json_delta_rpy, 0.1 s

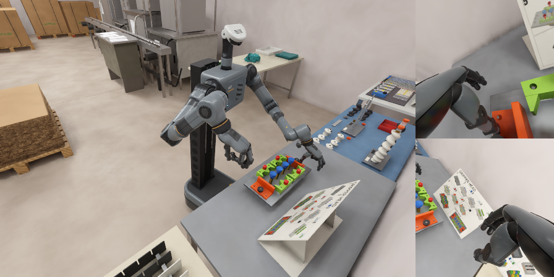R 452 -500 410, 1 1 -100, 99 17 1, 42, tips 17 18 123, 26 76 125, 6 76 125, -13 40 67. L 655 64 85, 0 -2 -100, -99 -17 0, 84, tips 16 3 124, 28 -97 125, 6 -97 124, -13 -40 67. Base. Camera 680 -971 898, -48 63 -61, 78 62 2

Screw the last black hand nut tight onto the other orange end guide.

{"right": {"grip": 0.43}, "left": {"position": {"x": -6.0, "y": -5.7, "z": -0.1}, "grip": 0.89}}
